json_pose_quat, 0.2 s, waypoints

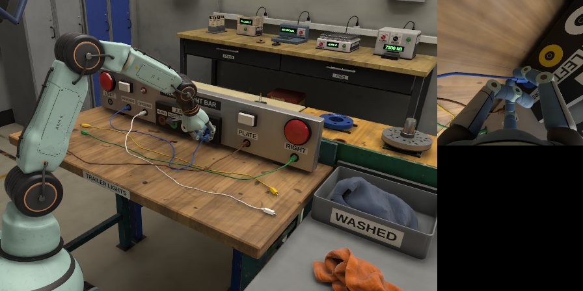R 562 -116 907, 47 1 -88, 88 0 47, 22, tips 0 28 103, 12 7 145, -13 7 144. Base. Camera -487 -884 1485, 76 50 -42, 57 -82 4
{"arm": {"position": [0.562, -0.116, 0.907], "rotation": [0.169, 0.684, 0.688, 0.172], "gripper": 0.022, "thumb": [0.000, 0.028, 0.103], "index": [0.012, 0.007, 0.145], "middle": [-0.013, 0.007, 0.144]}, "base": [0.000, 0.000, 0.000]}

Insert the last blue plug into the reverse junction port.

{"arm": {"gripper": 0.017, "thumb": [0.000, 0.028, 0.102], "index": [0.009, 0.005, 0.143], "middle": [-0.010, 0.005, 0.142]}}
